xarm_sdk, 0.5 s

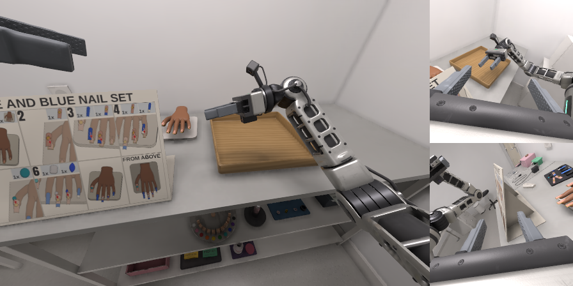R 459 38 215, -20 96 -20, 92 12 -37, 60. L 300 176 365, 53 -79 -31, -83 -56 0, 110. Base. Head 3 38. Camera 126 5 378, 79 5 -61, 6 -100 0
right.set_servo_cartesian([458.9, 38.2, 215.0, -118.2, -65.2, 38.0])
right.set_gripper_position(467)
left.set_servo_cartesian([299.6, 175.5, 364.6, 179.5, -72.0, -55.3])
left.set_gripper_position(850)
base.move(0.0, 0.0, 0.0)
head.move(3.4, 37.7)

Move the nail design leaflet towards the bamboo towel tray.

right.set_servo_cartesian([456.9, 115.2, 189.8, -113.9, -58.0, 40.9])
left.set_servo_cartesian([299.7, 175.6, 364.6, 179.4, -72.1, -55.2])
base.move(-0.2, 0.0, 0.0)
head.move(3.4, 37.5)
